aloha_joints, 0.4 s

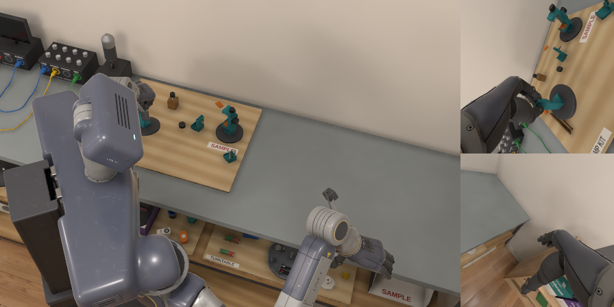R joints 52 82 -60 97 53 -98 49, 544 -291 1129, 0 0 -100, 95 -33 0, 96, tips 15 -12 123, 21 106 124, 4 106 125, -13 107 122, -28 104 102. L joints 78 14 -6 128 15 -104 -47, 218 519 980, -19 30 -93, -91 -41 6, 0, tips 15 -39 123, 23 -54 125, 6 -53 125, -10 -42 56, -22 -42 51. Torso joints 616. Base. Camera 15 -701 2255, 25 57 -78, 93 -37 3
[1.369, 0.237, -0.108, 2.229, 0.259, -1.810, -0.813, 0.00, 0.015, -0.039, 0.123, 0.023, -0.054, 0.125, 0.006, -0.053, 0.125, -0.010, -0.042, 0.056, -0.022, -0.042, 0.051, 0.908, 1.424, -1.045, 1.693, 0.917, -1.719, 0.858, 1.00, 0.015, -0.012, 0.123, 0.021, 0.106, 0.124, 0.004, 0.106, 0.125, -0.013, 0.107, 0.122, -0.028, 0.104, 0.102, 0.616, 0.000, 0.000, 0.000]

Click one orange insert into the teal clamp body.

[1.193, 0.283, -0.216, 2.197, -0.183, -1.868, -0.364, 0.00, 0.020, -0.074, 0.105, 0.019, -0.036, 0.116, 0.005, -0.036, 0.115, -0.011, -0.043, 0.055, -0.022, -0.042, 0.051, 0.910, 1.423, -1.045, 1.694, 0.916, -1.718, 0.857, 1.00, 0.015, -0.012, 0.123, 0.021, 0.106, 0.124, 0.004, 0.106, 0.125, -0.013, 0.107, 0.122, -0.028, 0.104, 0.102, 0.616, 0.000, 0.000, 0.000]
